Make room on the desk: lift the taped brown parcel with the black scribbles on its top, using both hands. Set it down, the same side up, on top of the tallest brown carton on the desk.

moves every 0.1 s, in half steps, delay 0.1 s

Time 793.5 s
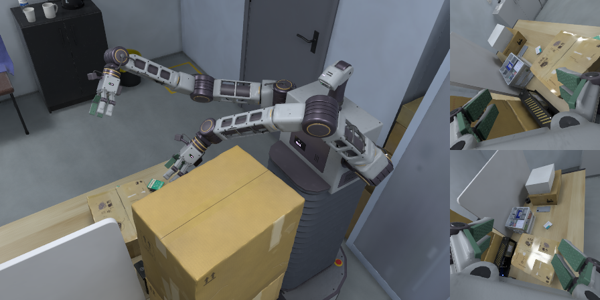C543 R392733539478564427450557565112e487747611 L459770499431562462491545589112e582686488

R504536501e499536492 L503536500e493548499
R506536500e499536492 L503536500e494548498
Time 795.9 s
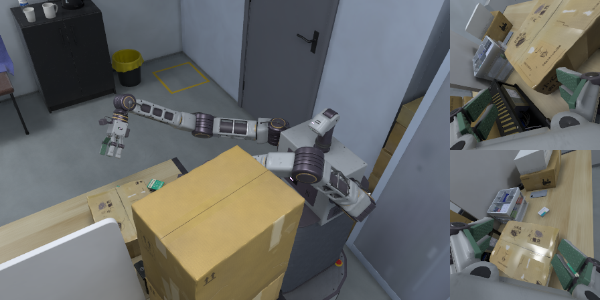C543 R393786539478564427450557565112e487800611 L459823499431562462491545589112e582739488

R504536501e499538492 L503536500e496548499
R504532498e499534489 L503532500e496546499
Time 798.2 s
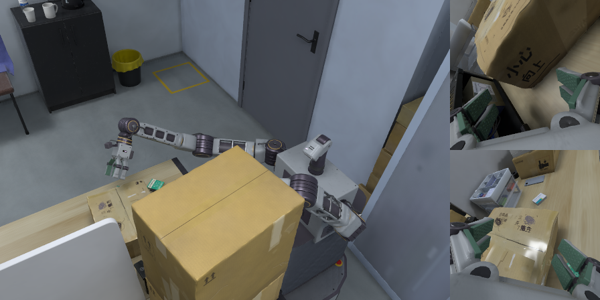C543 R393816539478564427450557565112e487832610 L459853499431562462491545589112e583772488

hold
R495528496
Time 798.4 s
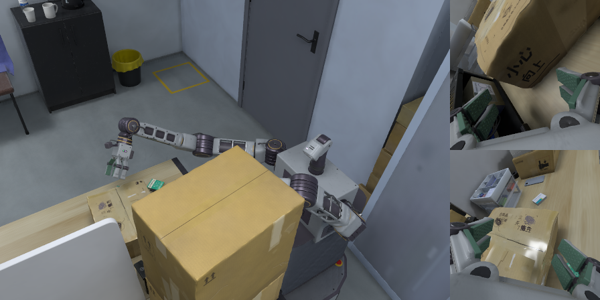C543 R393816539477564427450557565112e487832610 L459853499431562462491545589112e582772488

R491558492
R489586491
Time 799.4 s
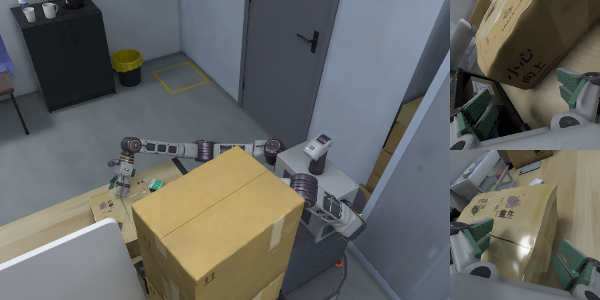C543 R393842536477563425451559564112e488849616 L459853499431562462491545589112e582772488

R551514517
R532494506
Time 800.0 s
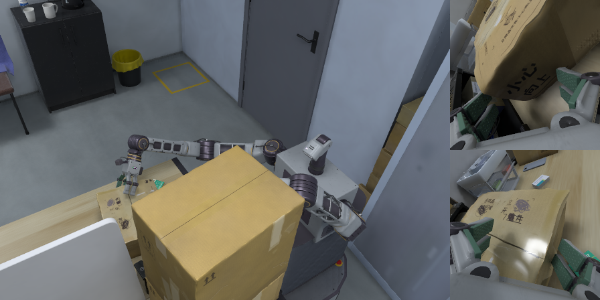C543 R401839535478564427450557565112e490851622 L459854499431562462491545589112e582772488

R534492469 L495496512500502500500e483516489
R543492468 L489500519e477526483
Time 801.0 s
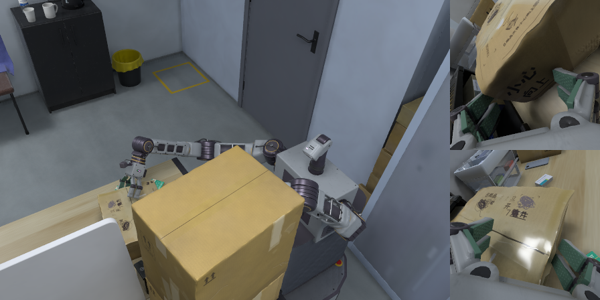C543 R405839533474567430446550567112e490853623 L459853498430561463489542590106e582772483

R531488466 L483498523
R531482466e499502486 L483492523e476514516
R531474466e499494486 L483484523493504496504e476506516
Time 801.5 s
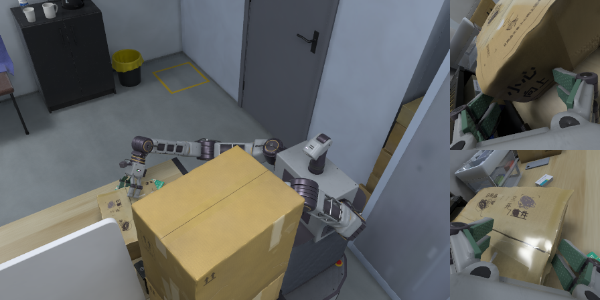C543 R405838533475567430446551567112e490851623 L459852498430561463489542590107e582771483

R530448471e499472489 L486460522e477486518
R529444472e498466487 L486454522e478480520
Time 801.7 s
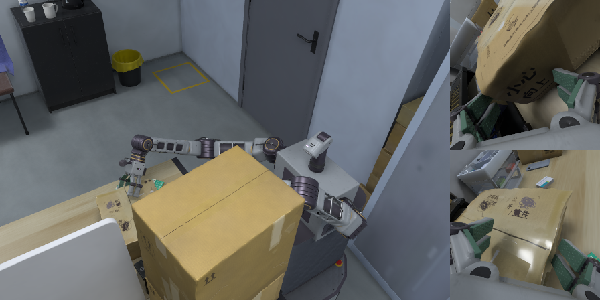C543 R405835533475566430446551567112e490849623 L459849498431562463489541590107e582768482

R527438471e499462486 L486448522e479476519
R529432469e497458485 L488442521e480474517
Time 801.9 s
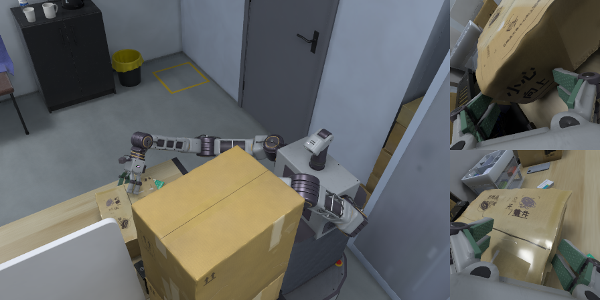C543 R405831533475566429446551567112e490844623 L459845499431562463489541590107e582764482

R530436471e497460485 L488446521e479476519
R529440472e499464486 L486450522e478476520
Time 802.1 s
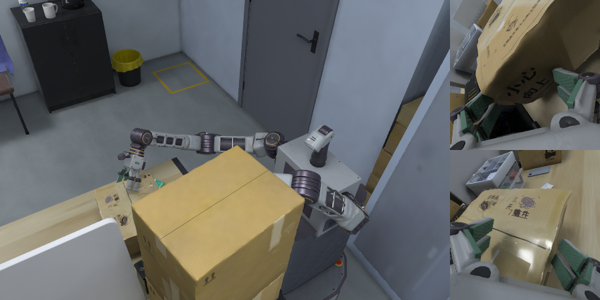C543 R405825533475566429446551567112e490839623 L459839498431562463489541590107e583759482

R527442471e499464486 L486454522e476476522
R527442471e499462489 L486454522e478476520
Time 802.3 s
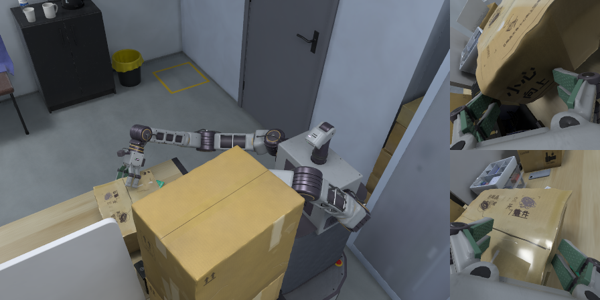C543 R405821533475566430446551567112e490835623 L459834498431562463489541590107e583755482

R530442471e499464489 L488454521e478478520
R529444472e499466489 L486454522e476480519
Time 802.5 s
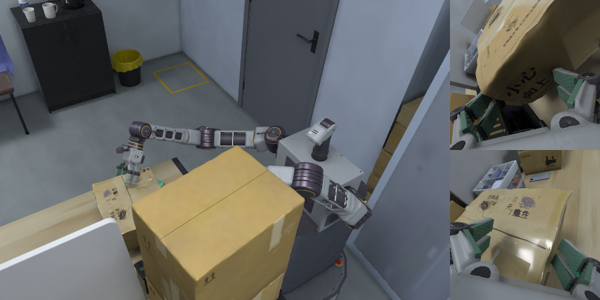C543 R405816533475566429446551567112e490830623 L459830498431562463489541590107e583750482

R529442472e499464486 L486452522e476478519
R527440471e499462486 L486450522e478476520
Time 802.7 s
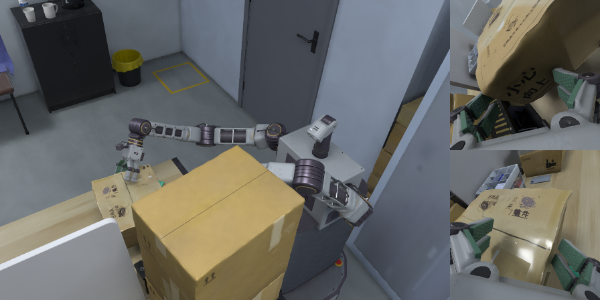C543 R405812533475566429446551567112e490826623 L459825498431562463489541590107e583746482

R529442469e499464486 L488452521e478476520
R530444471e498466487 L488456521e478478520
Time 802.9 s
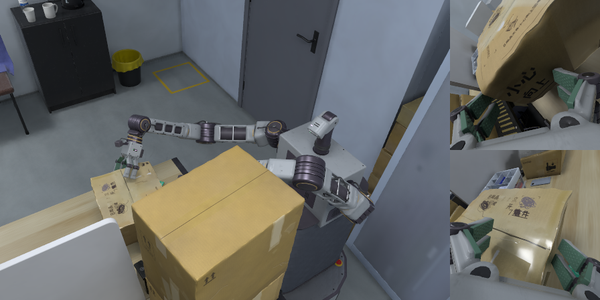C543 R405807533475566429446551567112e490821623 L459821499431562463489541590107e583741482

R530444471e499466489 L488456521e478478520
R529444472e498466487 L488454524e478478520
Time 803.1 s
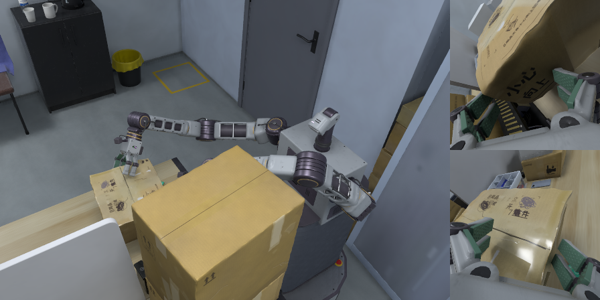C543 R405803533475566429446551567112e490817623 L459816498431562463489541590107e583737482

R529444472e499464486 L488454524e476478519
R529440472e499462486 L486452522e476476519
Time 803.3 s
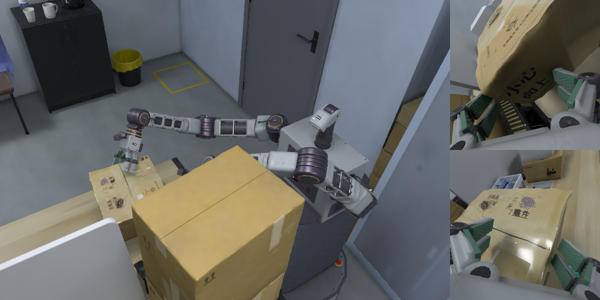C543 R405798533475566429446551567112e490812623 L459812498431562463489541590107e583732482

R529436469e497460485 L488448521e478474520
R529438469e497460485 L488448521e478476520
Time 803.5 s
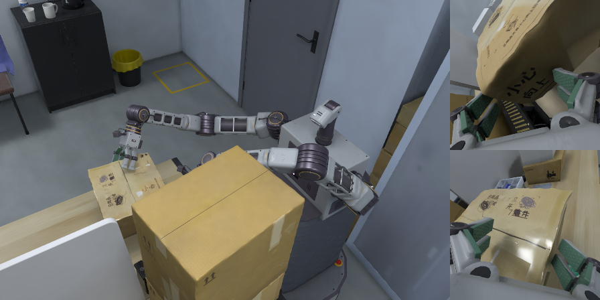C543 R405794533475566429446551567112e490808623 L459808499431562463489541590107e583728482

R530442471e498464487 L488452521e476478519
R529444472e499464489 L486456522e476480519
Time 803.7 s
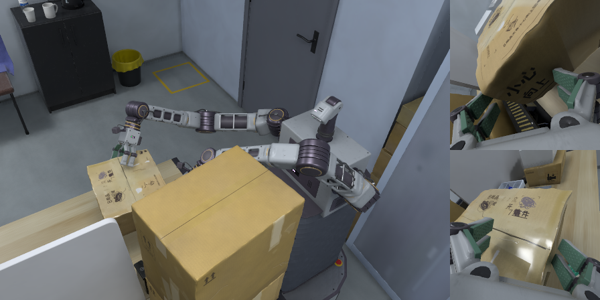C543 R405789533475566429446551567112e490803623 L459802498431562463489541590107e583723482

R529444472e499464486 L486456522e475480521
R529444472e499466486 L488456524e475478521
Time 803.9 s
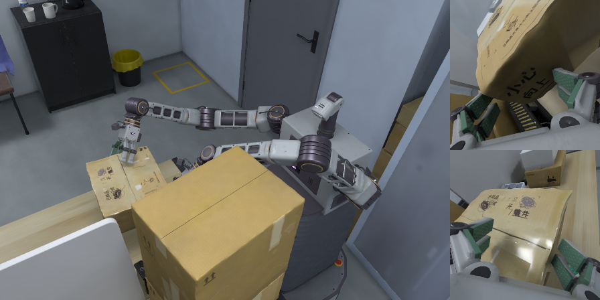C543 R405785533475566429446551567112e490799623 L459798498431562463489541590107e583719482

R530442471e499464486 L489452522e478476520
R530442471e499462486 L488452521e478478520
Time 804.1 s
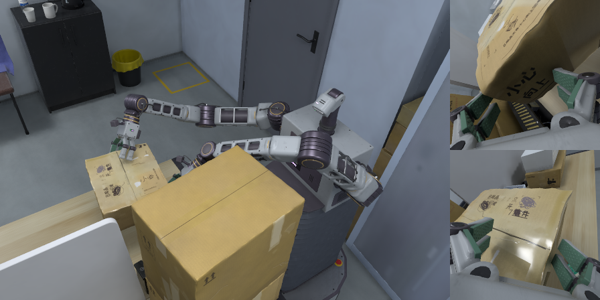C543 R405780533475566429446551567112e490794623 L459794499431562463489541590107e583714482

R530442471e497462485 L488452521e476478519
R530440471e497462485 L488452521e476478519
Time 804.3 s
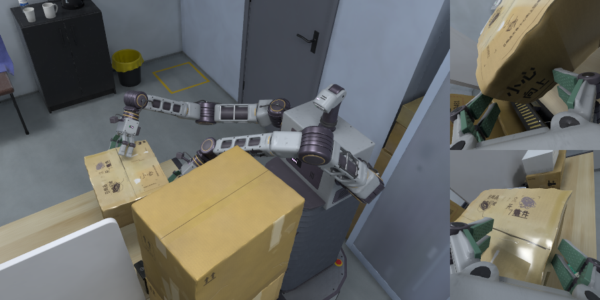C543 R405776533475566429446551567112e490790623 L459789498431562463489541590107e583710482

R529442469e499462486 L486454522e476478522
R529444472e499464486 L488454524e476480522
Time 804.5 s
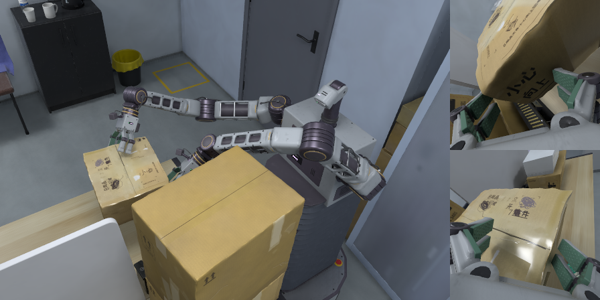C543 R405771533475566429446551567112e490785623 L459785498431562463489541590107e583705482

R529442472e499464486 L488452524e476480519
R530444471e499464486 L488454521e476480519
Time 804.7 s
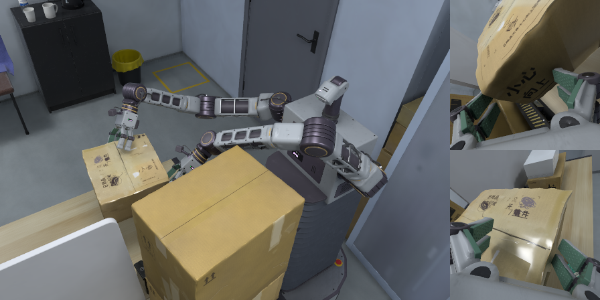C543 R405767533475566429446551567112e490781623 L459781498431562463489541590107e583701482

R530444471e499464486 L488454521e476478519
R530440471e497462485 L488452521e476478519
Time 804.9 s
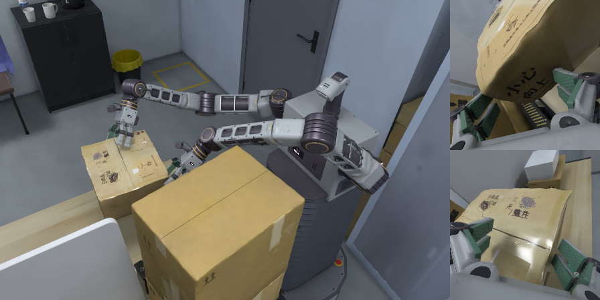C543 R405763533475566429446551567112e490776623 L459776499431562463489541590107e583697482

R530440471e497462485 L489450522e476478519
R530442471e497464485 L489454522e476478522
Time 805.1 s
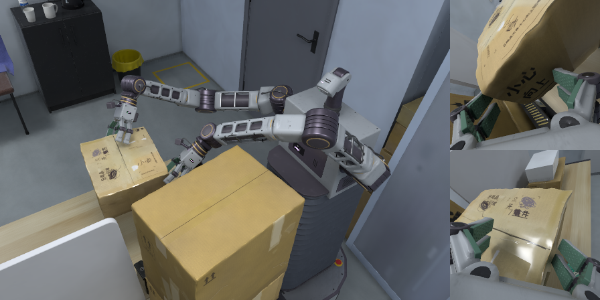C543 R405758533475566429446551567112e490772623 L458772498431562463489541590107e583692482

R530444471e497464485 L489454522e475478521
R529442472e497462485 L486452522e476478519
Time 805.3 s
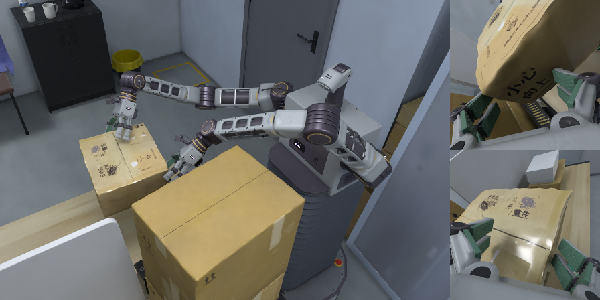C543 R405754533475566430447551567112e490768623 L459767498431562463489541590107e583687482

R529442472e497462485 L486452522e476478519
R530444471e499464486 L488456521e475480521
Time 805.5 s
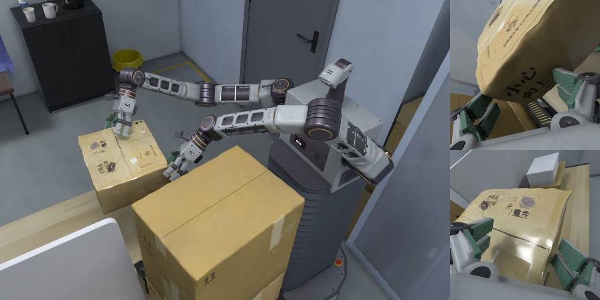C543 R405749533475566429447551567112e490763623 L459763498431562463489541590107e583683482

R530452471e500468487 L489462522e473480522
R530458471e499474489 L489468522e473486522
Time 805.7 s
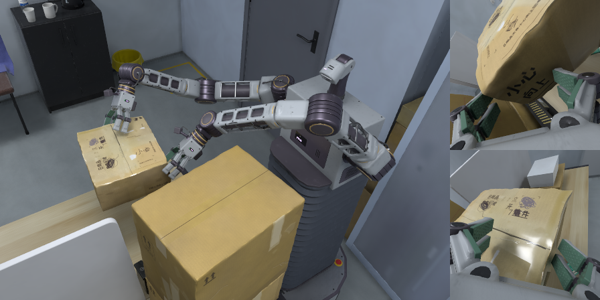C543 R405745533475566429446551567112e490759623 L458758498431562463489541590107e583679482

R530466471e499484486 L489476522e475498521
R530476471e497494485 L488484521e476510519
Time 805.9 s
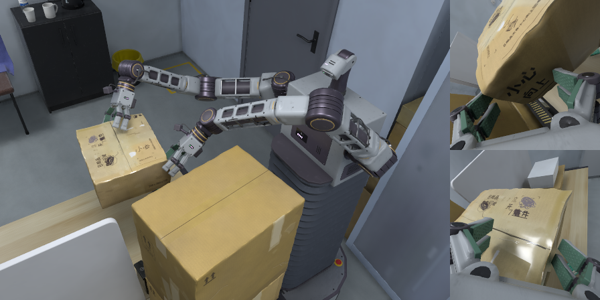C543 R405742533475566429446551567112e490755624 L459755499431562463488541590107e582675483

R530480471
hold
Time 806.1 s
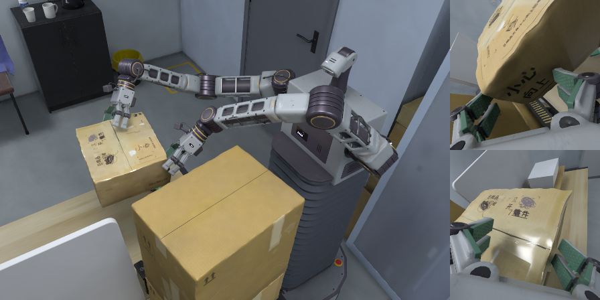C543 R405741533475566429447551567112e490754624 L459754499431562463489541590107e582673483

L489494522
hold
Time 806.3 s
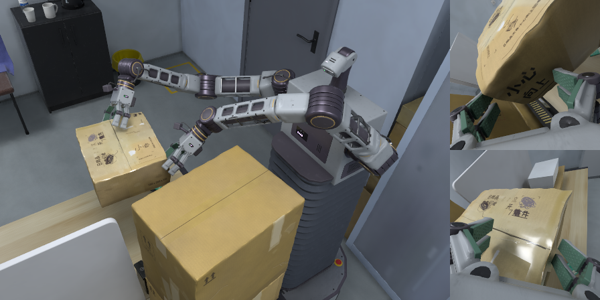C543 R405741533475566429447551567112e490754624 L458754498431562463489541590107e582673483

hold
R541460467 L500470518490504497500e484516491
R552434460489500488500 L514444514e493514465
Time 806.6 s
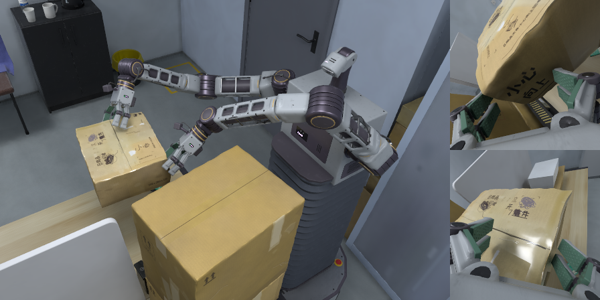C543 R405740533475566429447551567112e490754624 L459754498431562463488541590107e582673483

R564406452489496491500 L525418508490502497500e507504461
R569392449489496491500 L530406507490500499500
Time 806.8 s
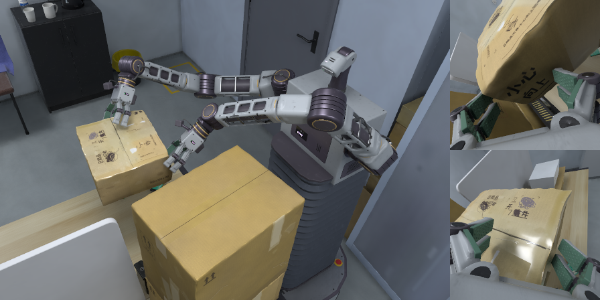C543 R407736532476566429446552567112e490752623 L461749498431562462488542590107e584673477

R569382449489496491500 L530398507490500499500
R567382452489496491500 L528396510488500498500
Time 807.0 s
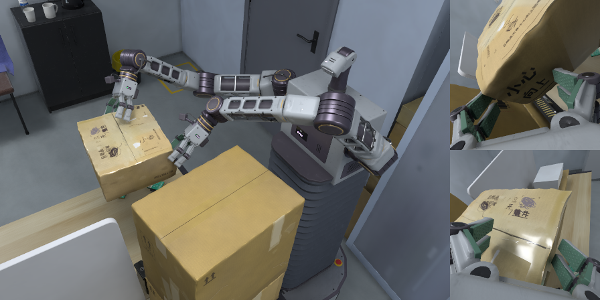C543 R411727529477566428444551565112e489748621 L465740497432562461486541590107e589670473

R564384452489494491500 L523398509488500498500
R562384448489494491500 L523398507488498498500
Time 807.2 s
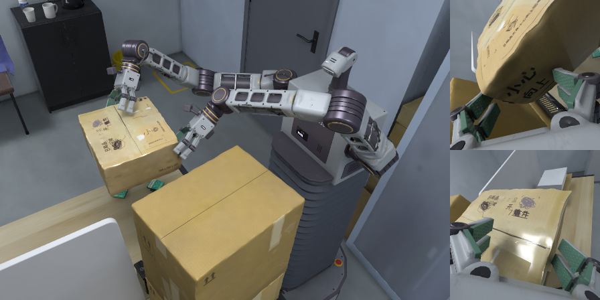C543 R415716527478565428443551564112e488743617 L470730495433561459483542589107e594667471

R565384442489494491500 L526400501490498499500
R570386436489492491500 L528404495490498499500e524482515
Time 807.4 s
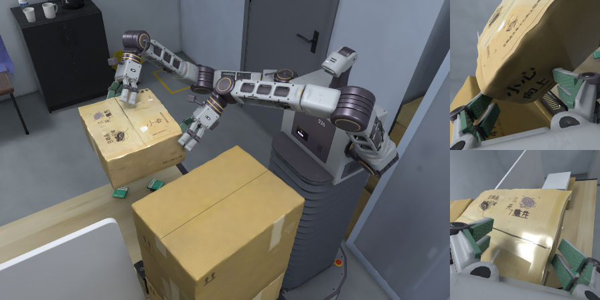C543 R418706525480565427441551562112e487737613 L474719495434561457481542589107e599664470

R576392428489492491500 L534410487489498501500
R581400422489492491500 L540416481487496500500
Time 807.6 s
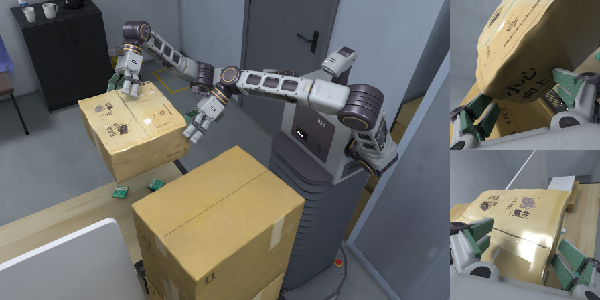C543 R421696521482565426439551560112e487730608 L478710492435561455478542588107e604661469

R588412412489492491500 L546426473488496498500
R592424407489492491500 L548440465490496499500e522502471
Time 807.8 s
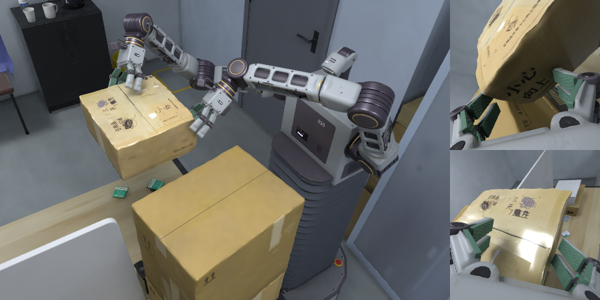C543 R426687515484564425436551557112e487724602 L483701488435559452475543587107e610659468

R597436401489494491500 L552456457490496499500e522510456
R602448398492494491500 L554468451490498499500e521518444
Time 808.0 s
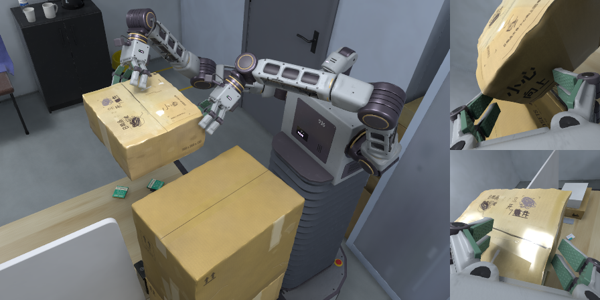C543 R432680508486563424434551555112e488719597 L490695484437558449471543585107e615658464

R606462396492494491500 L558478447490498497500e530518449
R609468399491494489500 L558484444491500495500e530524446
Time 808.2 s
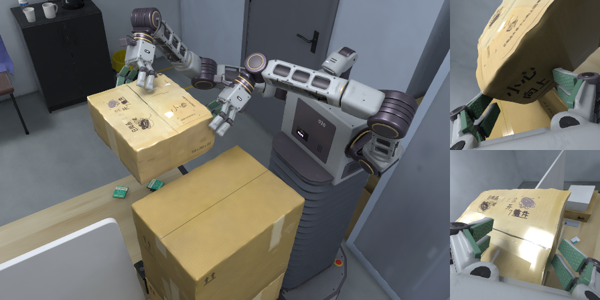C543 R438677499488563424432551553112e489716592 L497691477438557447468544584107e621660456

R612476401 L559490443491502495500e533532439
R614478402 L557496438
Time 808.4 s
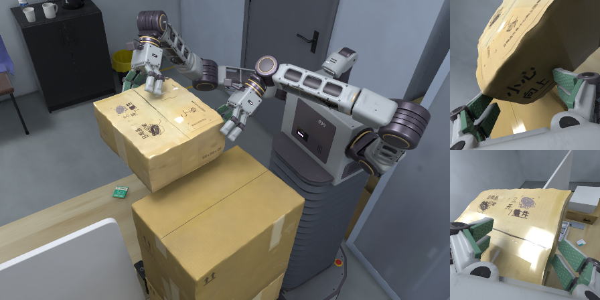C543 R445675491489563423431551551112e490716587 L505690469439557445466544583107e627663449

R614486402e516506438 L558502434
R614490402 L558504434
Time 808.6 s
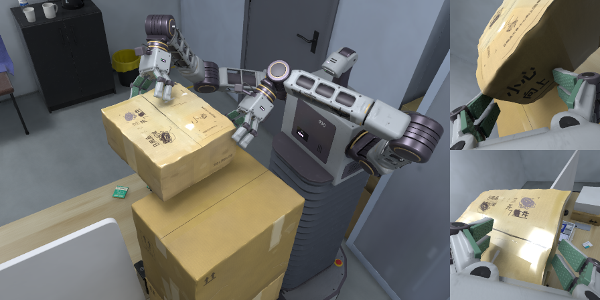C543 R453674482489563423430551551112e491715583 L513690462439557445465543583107e634667441

R615496404 L560508435
R614498405 L559512437e557540464
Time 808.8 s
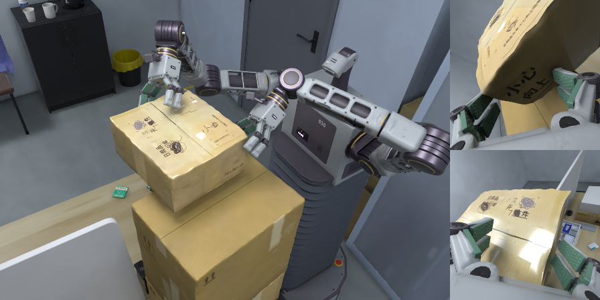C543 R461675474489563423430551551112e493716578 L521690453438557445465543583107e643671435

R613502410 L557516438
R612504414 L556518443
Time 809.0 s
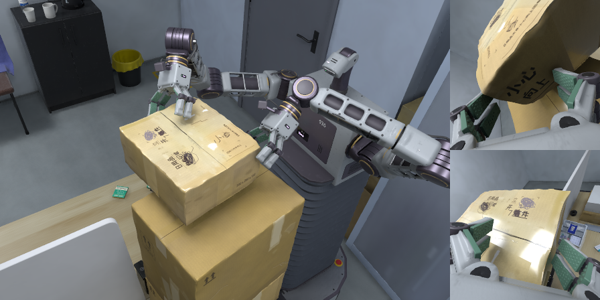C543 R469676465489563423430551551112e494716573 L529692445438557445465543583107e652677430

R603506422 L548518452e534560466
R592504431 L538518461e514560468
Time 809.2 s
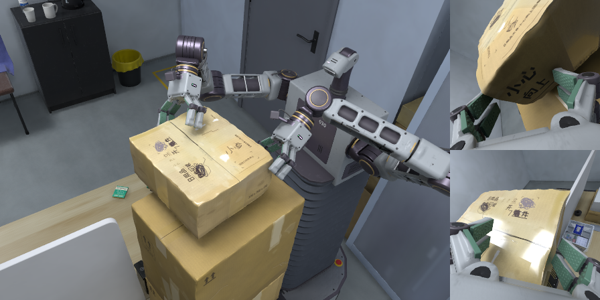C543 R477678457489563423430551551112e496716569 L536694437438556445465543583107e660685426

R579504447 L522516474e503552471
R568502460 L510516485
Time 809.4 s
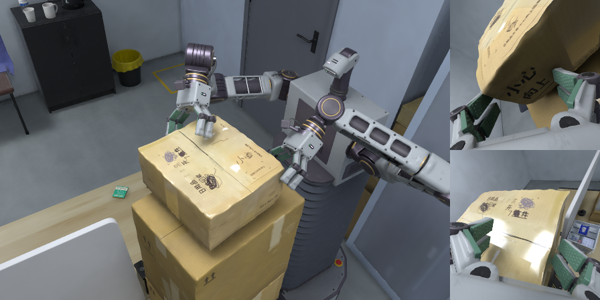C543 R483680451489563423430551551112e498716565 L543696431439556445465543583107e664693422

R555506476 L497520500
R544512485 L487524512
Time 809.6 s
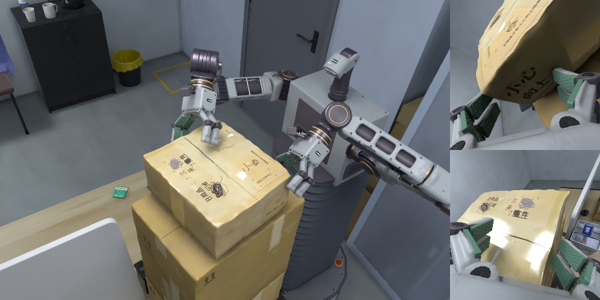C543 R486682447489563423430551551112e499717564 L546698427438556445465543583107e667699419

R539514491 L483526517
R539514491 L482526519
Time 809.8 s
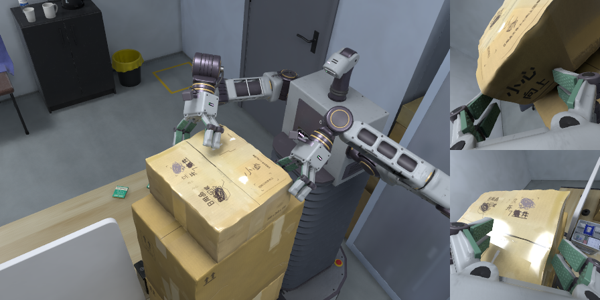C543 R487685446489562423430551551112e498719564 L546700426438556445465543583107e668701419

R540502490 L484518516491506492490
L484514516492506491490
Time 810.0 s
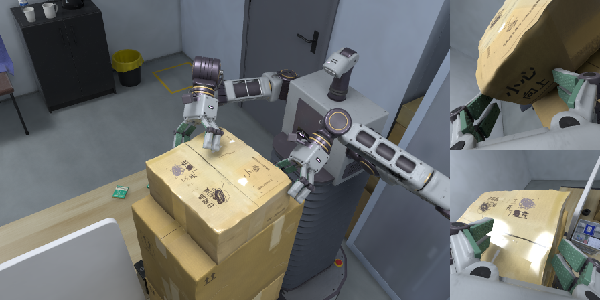C543 R487687447489562422430551550112e497720565 L546702427438555444464544583108e668702418

L483510514492506491490
L483508514
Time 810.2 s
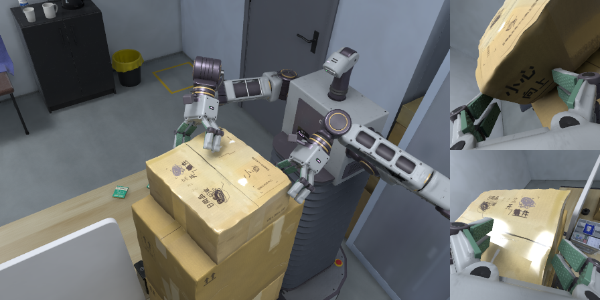C543 R487688447489562423430551551112e497721565 L546703427438555444465544583107e668703418

hold
hold
